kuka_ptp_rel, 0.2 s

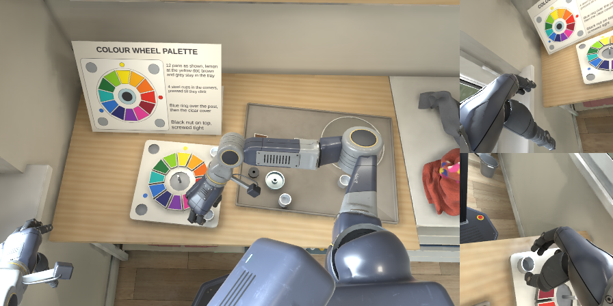R joints 30 71 -95 93 102 -65 -60, 360 7 827, -1 0 -100, -45 89 0, 40, tips 14 19 124, 24 74 126, 7 75 125, -10 40 66, -21 39 59. L joints -91 -66 145 128 83 -113 20, 316 354 1052, 0 0 -100, -100 0 0, 96, tips 15 12 123, 21 -106 124, 4 -106 125, -13 -107 122, -28 -104 102. Torso joints 526. Base. Camera 70 39 1847, 39 -13 -91, -33 -95 0

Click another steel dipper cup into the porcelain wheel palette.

R: PTP_REL {A1 3.63, A2 -0.08, A3 -0.16, A4 2.00, A5 0.19, A6 -1.34, A7 -1.25}
R: GRIP(44.0)
R: SET_thumb({thumb_x 0.9, thumb_y -1.3, thumb_z 0.0})
R: SET_index({index_x 0.0, index_y 2.1, index_z 0.0})
R: SET_middle({middle_x 0.0, middle_y 1.9, middle_z 0.0})
